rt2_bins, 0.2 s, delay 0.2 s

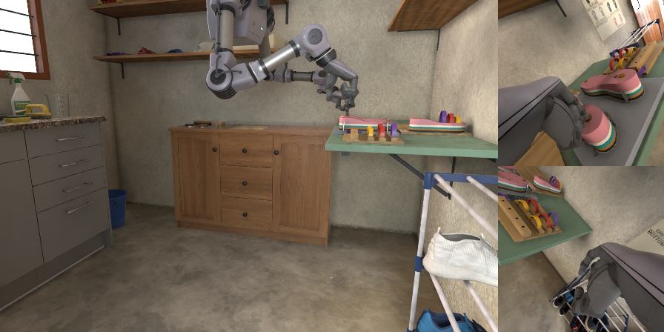R 440 -299 1016, 0 0 -100, 94 34 0, 12, tips 15 27 108, 23 65 110, 5 44 74, -11 40 66, -27 38 59. L 458 390 948, 27 -23 -93, -81 47 -35, 0, tips 21 -44 80, 20 -47 125, 5 -44 74, -11 -40 67, -27 -38 60. Base. Camera 461 -1401 1049, -28 94 -22, 96 29 0

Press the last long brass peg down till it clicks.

0 128 128 128 128 128 128 222 128 128 128 128 128 128 128 128 128 128 128 128 128 128 128 130 128 143 128 128 128 255 128 128 128 128 127 128 128 128 128 128 128 128 128 128 128 128 128 128
